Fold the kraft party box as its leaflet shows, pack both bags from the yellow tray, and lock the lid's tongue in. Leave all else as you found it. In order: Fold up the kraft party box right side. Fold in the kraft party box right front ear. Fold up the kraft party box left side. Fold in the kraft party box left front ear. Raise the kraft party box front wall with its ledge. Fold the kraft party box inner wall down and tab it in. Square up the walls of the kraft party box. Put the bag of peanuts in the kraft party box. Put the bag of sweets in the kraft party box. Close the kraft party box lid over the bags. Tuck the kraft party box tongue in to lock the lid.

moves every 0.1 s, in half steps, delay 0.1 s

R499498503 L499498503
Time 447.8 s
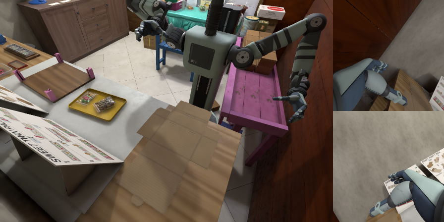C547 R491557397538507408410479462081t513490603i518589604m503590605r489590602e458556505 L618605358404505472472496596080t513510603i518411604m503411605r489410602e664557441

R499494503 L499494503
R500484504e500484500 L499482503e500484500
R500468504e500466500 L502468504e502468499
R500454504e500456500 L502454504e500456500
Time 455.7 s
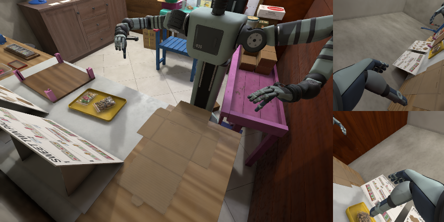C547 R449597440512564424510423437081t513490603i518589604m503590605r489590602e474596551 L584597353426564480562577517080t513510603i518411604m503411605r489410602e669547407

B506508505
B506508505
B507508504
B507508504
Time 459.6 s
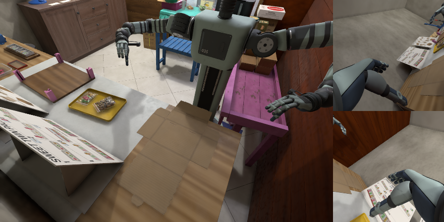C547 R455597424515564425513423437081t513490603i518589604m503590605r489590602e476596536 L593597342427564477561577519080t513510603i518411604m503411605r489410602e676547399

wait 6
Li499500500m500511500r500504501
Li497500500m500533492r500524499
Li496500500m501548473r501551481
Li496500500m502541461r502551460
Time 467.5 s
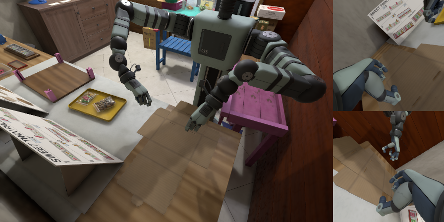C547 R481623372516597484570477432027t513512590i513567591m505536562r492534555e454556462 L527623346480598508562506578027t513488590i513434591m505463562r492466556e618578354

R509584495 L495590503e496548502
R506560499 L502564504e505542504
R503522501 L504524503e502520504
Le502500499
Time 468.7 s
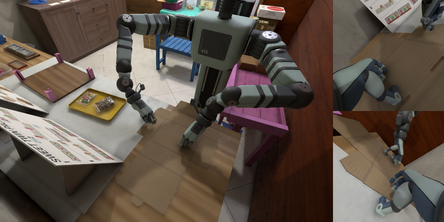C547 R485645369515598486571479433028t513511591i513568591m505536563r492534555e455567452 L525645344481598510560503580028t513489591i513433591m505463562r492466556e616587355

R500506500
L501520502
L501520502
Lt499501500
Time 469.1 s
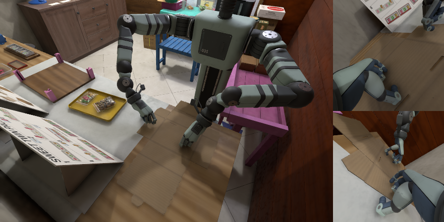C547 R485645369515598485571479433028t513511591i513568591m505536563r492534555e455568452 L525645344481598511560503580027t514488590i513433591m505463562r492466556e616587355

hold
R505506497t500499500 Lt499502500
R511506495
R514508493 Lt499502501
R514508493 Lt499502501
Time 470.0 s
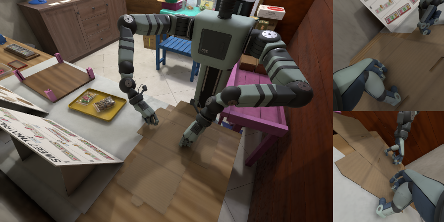C547 R488645367514598485571480433031t512509591i513568591m505536563r492534555e456568450 L524645344482598511560503580028t512489591i513433591m505463562r492466556e615587355

R510494497489498488500t502503499
R510488497487500484500 Lt500501500
R511484499484500481500t502504499 L505520502
R513480498481498481500t502505498 Lt501501500
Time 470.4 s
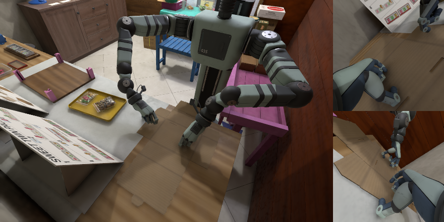C547 R488644367523595479569469435031t512508591i513568591m505536563r492534555e455570453 L524645344482598511560502580029t511489590i513433591m505463562r492466556e615587355

R512478496480498479500 Lt502501501
R512478496479500477500t503506498
R514476497479500477500 Lt503501501
R518474495480498479500
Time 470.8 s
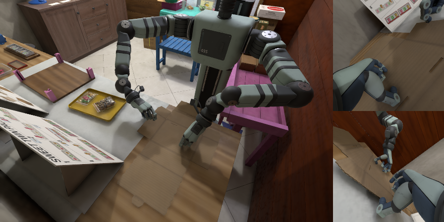C547 R488638367538585464562447442029t512511590i513568591m505536563r492534555e452577460 L525645344482598510560503580028t511489591i513433591m505463562r492466556e616587355

R524470490486498485500e498526510
R529472487493500490500e501516502
R526484489e501504497 L502520504t505501500
hold
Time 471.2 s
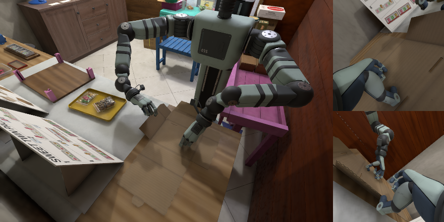C547 R490632366544580458558439446025t513514589i513568591m505536563r492534555e451580462 L525645344482598510560503580028t511489591i513433591m505463562r492466556e616587355

Rt502499500
Rt502498501 Lt504502500
R513508495t502497501
R528498488504500503500t501496501
R546490476508500507500t501495501
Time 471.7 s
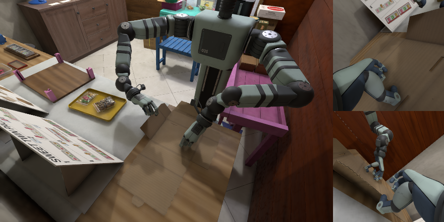C547 R491631365544579458558439446025t514515589i513568591m505536563r492534555e451579461 L525645344482598510560503580028t512489590i513433591m505463562r492466556e616587355

R563492465513498512500 Lt505502501
R574504460514498513500t501495501
R576522459511500508500t500494501
R569536463t500491501
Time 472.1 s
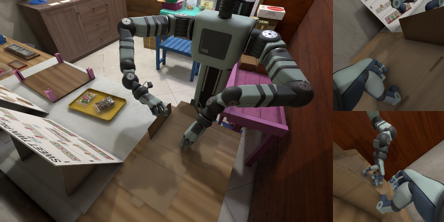C547 R502626359537586464563448442023t514516590i513568591m505536563r492534555e454572453 L525645344482598510560503580028t513488590i513433591m505463562r492466556e616587355

R559536466 Lt502503500
R544534475500502500500 Lt501502500
R508506494506512508500t500499500
R476474515514522513500t499498501i500503501e489460522
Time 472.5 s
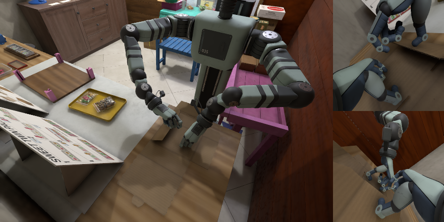C547 R514635352535588467563452439032t514507591i513568591m505536563r492534555e460574443 L525645344482598511560503580028t514489590i513433591m505463562r492466556e616587355

R465462529516528514500t500494504i499506505e482452536 Lt502502500
R468464539518530513500t500488509i499507508
R475476540516530510500t499486511i500508512
R480484535513532509500t500493508
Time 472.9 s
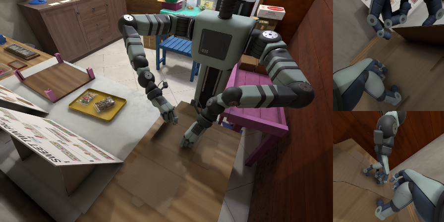C547 R508628358520594472554465423041t513502595i512573596m505536563r492534555e457566449 L525645344482598511560503580028t514489590i513433591m505463562r492466556e616587355

R483494529512534505500t500501504 Lt501502501
R485504523511534503500t500505501i500502501
R484508522511536503500
R486506521510536502500
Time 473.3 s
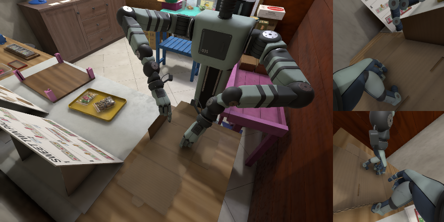C547 R504627364509597477534475409049t513496604i513579605m505536563r492534555e456560454 L525645344481598511560503580028t513489591i513433591m505463562r492466556e616587355

R489508522510534502500 Lt501502500
R490508521509534500500
R495508521511534495500
R501510524512532487500e506496490
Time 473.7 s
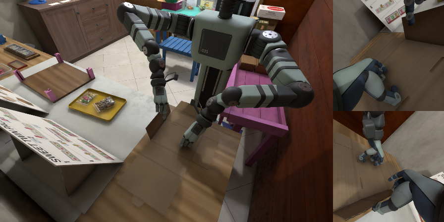C547 R501629369503598482509482402048t513498604i513581604m505536563r492534555e457556453 L525645344482598511560503580028t513489590i513433591m505463562r492466556e616587355

R504510525510532484500e504500491
R503510523510532484500e506496490
R505508522511532486500e509492487
R506508521511532486500
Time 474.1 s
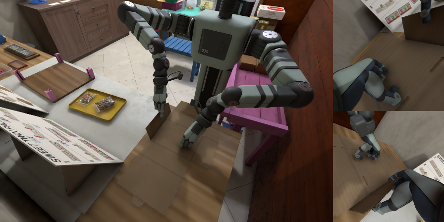C547 R502631375511599490480492402048t512498604i513581604m505536563r492534555e459555450 L525645344482598511560503580028t513489590i513433591m505463562r492466556e616587355

R513504509508534489500
R520498494506536495500
R523494484505536497500
R522496477504536495500
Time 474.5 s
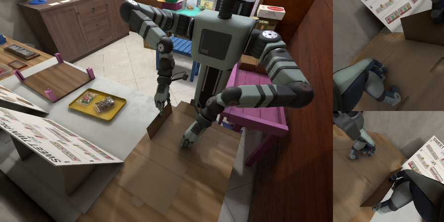C547 R505631376515599492455499411048t512498604i513581604m505536563r492534555e467550440 L525645344482598511560503580028t513489590i513433591m505463562r492466556e616587355

R514496466504530495500
R506494454504522498500 Lt501502501
R498494452502512499500
R489496452t501501500
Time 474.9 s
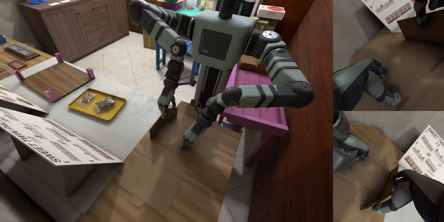C547 R508630369515599492439503421049t512497604i513581604m505536563r492534555e475549432 L525645344481598511560503580028t513489590i513433591m505463562r492466556e616587355

R475500456500502500500
R465502462
R457504473t501501500
R459504485t501501500e480516510
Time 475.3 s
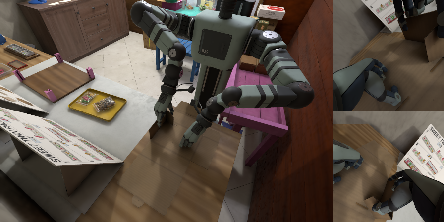C547 R502630359515599492437503423048t513498604i513581604m505536563r492534555e476550430 L525645344481598511560503580028t513489591i513433591m505463562r492466556e616587355

R491500500 Lt500502500
R527494513
R542490526
R538488535
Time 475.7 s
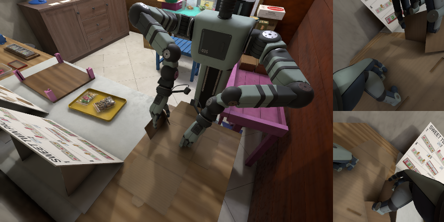C547 R503630359515598492437503422048t513498604i513581604m505536563r492534555e476550430 L525645344482598511560503580028t513489590i513433591m505463562r492466556e616587355

R526486543t499500500
R514486545
R504490529
hold
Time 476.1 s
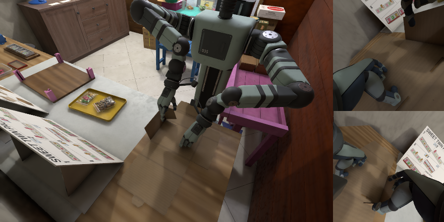C547 R508627367515599491437503423048t513498604i513581604m505536563r492534555e476547432 L525645344481598511560503580028t513489590i513433591m505463562r492466556e616587355

hold
Lt502501501
hold
hold
R498502501
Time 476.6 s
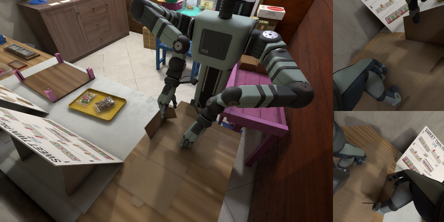C547 R508627368515599492437503423048t512498604i513581604m505536563r492534555e476546432 L525645344482598511560503580028t513489591i513433591m505463562r492466556e616587355

hold
Lt500502500
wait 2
R498484501 L504476503e502494499
R498466501 L506438499497504499500t500502501e505476497
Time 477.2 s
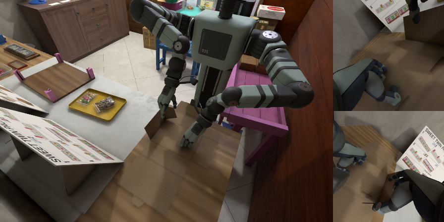C547 R508627368515599492437503423048t512498604i513581604m505536563r492534555e476546432 L525645344481598511560503580028t513489590i513433591m505463562r492466556e616587355

R502458504 L509434495495512503500t500500501
R505460504t500501499i500498498 L516460496493522504500t500499500
R502470499500496500500t500505494i500495494e498494510 L520482494493530504500
R501482493498494501500t500508490i500492490e494504505 L519492493493534504500
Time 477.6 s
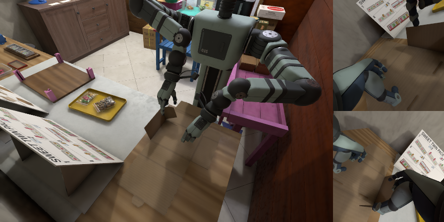C547 R508618368515599492437503422046t512499603i513579604m505536563r492534555e476541435 L528634343482598509569506572029t513490591i513433591m505463562r492466556e622582355

R500502487497492499500t500510489i500491489 L518498491493534504500
R503516483497488499500t500507496i500497499 L516496492493534504500
R504524482497486499500t501508499i501492499m500500498r500500498 L519498493493534504500
R503524480496486500500t500500498i500499497m499500500r500500501 L520496494493534504500
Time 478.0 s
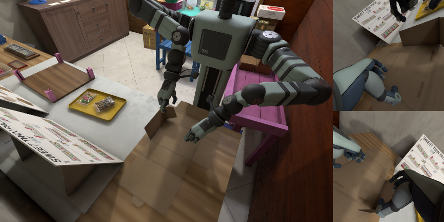C547 R508619365516598491442502418032t513509593i513570594m505536563r492534555e475543435 L531634340482598509583511554029t513489591i513433591m505463562r492466556e629583356

R502522481496488500500t500501496r500500501 L520496494493532504500
R502522481496488500500t500499498i500503499m500500501r500500501 L519496493493534504500
R503524480497486499500t500500498i500500499 L519498493493534504500
R503522480498486501500i500499500 L519498493493534504500
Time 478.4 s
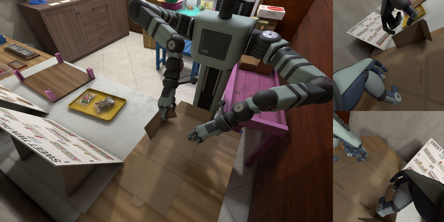C547 R509625360517598491452500412029t513511591i513569592m505536562r492534556e473549433 L536633338481598507595516526029t513489591i513433591m505463562r492466556e635582357

R502522481496488500500 L517496494493534504500
R503522483496488500500 L519496493492532502500
R502526486497488499500 L519496493492532502500e495500498
R501528488497492499500 L519496493493534504500
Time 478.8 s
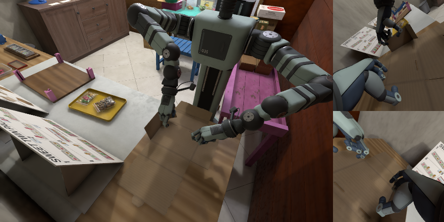C547 R509630356517598490460498408029t513511590i513568592m505536562r492534556e473552432 L539632336481598506598519504029t513489591i513433591m505463562r492466556e636581357

R500532496498496501500 L519496493493534504500
R500536500 L520500492493532504500
R502538504 L535522484494520501500
R500534504 L546544476497508499500
